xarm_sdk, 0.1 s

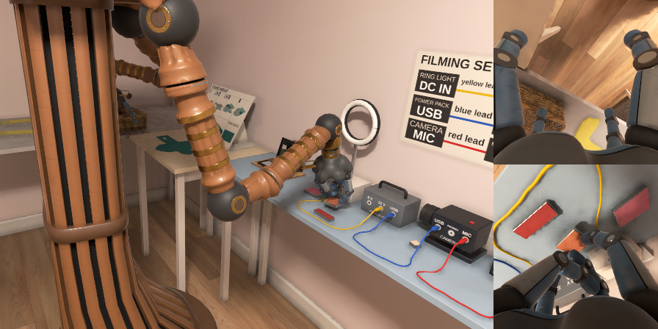R 677 -170 51, 32 10 -94, 90 29 34, 0, tips 0 34 117, 27 -1 181, 0 -5 153, -27 0 181. L 72 831 107, 0 0 -100, 0 -100 0, 195, tips 0 110 179, 110 0 179, 0 -110 179, -110 0 179. Camera -146 -1084 599, 43 83 -35, 90 -44 5
right.set_servo_cartesian([677.2, -170.4, 51.3, 160.2, 0.0, 107.8])
right.set_gripper_position(0)
right.move_thumb(0.0, 33.9, 117.1)
right.move_index(26.9, -0.9, 180.8)
right.move_middle(0.0, -4.8, 153.3)
right.move_ring(-27.1, -0.2, 180.8)
left.set_servo_cartesian([71.7, 830.7, 106.7, 180.0, 0.1, 0.0])
left.set_gripper_position(850)
left.move_thumb(0.0, 109.8, 178.8)
left.move_index(109.8, 0.0, 178.8)
left.move_middle(0.0, -109.8, 178.8)
left.move_ring(-109.8, 0.0, 178.8)

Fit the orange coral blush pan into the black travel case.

right.set_servo_cartesian([673.2, -169.7, 54.3, 160.2, 0.0, 107.9])
right.set_gripper_position(2)
right.move_thumb(0.0, 34.0, 120.8)
right.move_index(22.6, -1.1, 179.1)
right.move_middle(0.0, -9.6, 149.2)
right.move_ring(-22.6, 0.0, 179.1)
left.set_servo_cartesian([71.7, 830.5, 106.9, 180.0, 0.1, 0.0])
